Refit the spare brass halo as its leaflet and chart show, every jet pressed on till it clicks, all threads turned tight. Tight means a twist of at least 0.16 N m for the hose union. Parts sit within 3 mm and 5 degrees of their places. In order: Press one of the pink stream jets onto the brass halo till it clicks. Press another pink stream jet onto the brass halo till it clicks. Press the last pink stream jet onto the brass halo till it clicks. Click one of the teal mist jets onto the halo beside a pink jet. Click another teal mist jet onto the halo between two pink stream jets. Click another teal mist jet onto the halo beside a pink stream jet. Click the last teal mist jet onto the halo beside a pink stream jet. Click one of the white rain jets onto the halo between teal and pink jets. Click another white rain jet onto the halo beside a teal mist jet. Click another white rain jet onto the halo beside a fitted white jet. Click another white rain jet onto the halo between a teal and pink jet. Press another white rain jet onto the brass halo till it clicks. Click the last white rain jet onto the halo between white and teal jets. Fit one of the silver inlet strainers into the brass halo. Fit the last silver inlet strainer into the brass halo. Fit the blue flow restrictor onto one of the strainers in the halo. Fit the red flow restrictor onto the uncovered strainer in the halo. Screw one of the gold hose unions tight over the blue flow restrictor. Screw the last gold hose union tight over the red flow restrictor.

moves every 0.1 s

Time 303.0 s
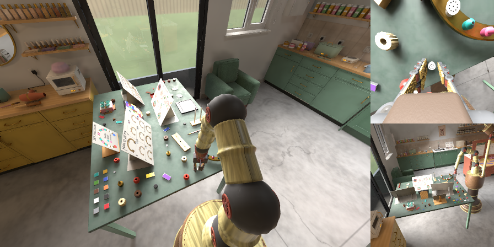C546 R522731355500600500600500495032e528564316

hold
R500499499500500500468
hold
hold
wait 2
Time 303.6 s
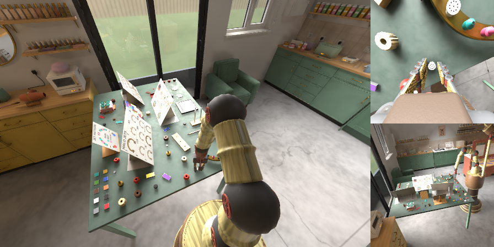C546 R522731355500600500600500495030e528564316

hold
hold
hold
hold
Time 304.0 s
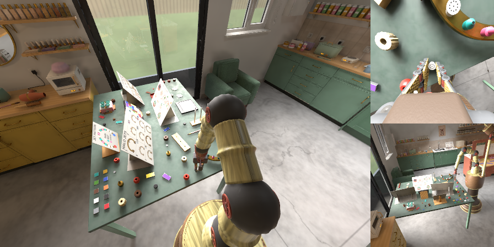C546 R522731355500600500600500495019e528564316

hold
R500492499
R500481499
R501468499
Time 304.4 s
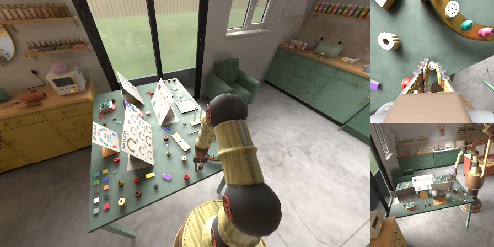C546 R522727355500600500600500495019e528562313

R501458498
R502451500499501500500
R506447502499503500500
R515455506499508500500
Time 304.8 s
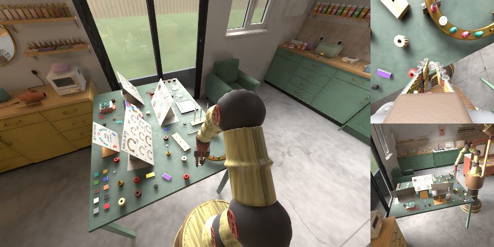C546 R523711355500600501600500494019e530550300

R526472510499514500500
R534488513499518500500
R537496516500519500500
R536499515500520499500
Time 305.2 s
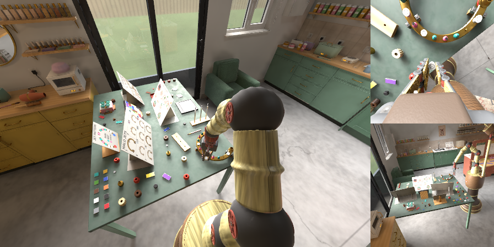C546 R535701361499600500595501470019e536548298

R536499513500520499500
R535499513500519499500
R535499513501519499500
R535499513501520499500
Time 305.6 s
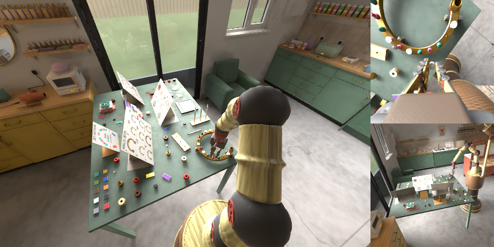C546 R550701367499600500583500445019e542550302

R535498513500520499500
R535498514500519499500
R535499514500519499500
R529504511501516500500
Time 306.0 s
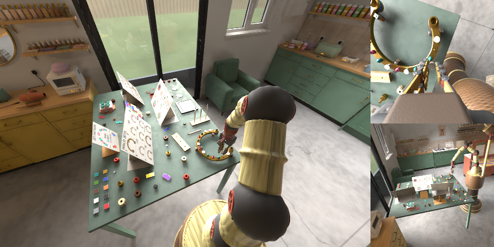C546 R565701373499600499564500423019e549552307

R520512507501512500500
R511517503500507499500
R504517501
R500513499
